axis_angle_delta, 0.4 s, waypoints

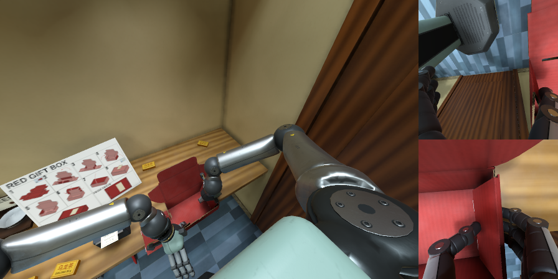R 451 -240 817, 29 -10 -95, 2 -99 11, 24, tips 0 -20 142, 23 22 145, 0 21 145, -23 21 145. L 305 -42 831, -24 -25 -94, 93 -35 -14, 126, tips 0 90 136, 23 -87 139, 0 -87 139, -23 -87 139. Base. Camera 125 -44 1548, 64 -39 -66, -52 -86 0

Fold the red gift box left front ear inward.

right position: 0.0 -0.1 -0.6; rotation: -0.20 0.64 0.74 0.3; gripper: 0.9; thumb: 0.0 2.5 -1.2; index: 0.0 -1.5 -0.4; middle: 0.0 -1.4 -0.4; ring: 0.0 -1.1 -0.3
left position: 2.9 2.8 0.4; rotation: -0.15 -0.08 -0.99 0.8; thumb: 0.0 -0.2 0.1; index: 0.0 0.1 0.0; middle: 0.0 0.1 0.0; ring: 0.0 0.1 0.0
base: 0.0 0.0 0.0
